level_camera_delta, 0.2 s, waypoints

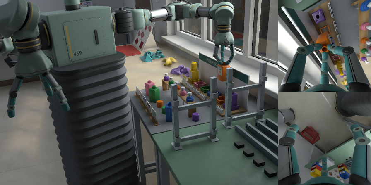R -295 286 694, 0 100 0, 83 0 55, 142, tips 0 -82 147, 71 41 147, -71 41 147. L 382 401 1315, 1 100 1, -93 1 -36, 16, tips 0 16 146, 14 -8 146, -14 -8 147. Base. Camera 620, -3 37 93, 100 9 0

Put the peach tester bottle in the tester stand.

R500501500500500500500 L496561500499507500485t500487494i484509491m517509490 B500500500
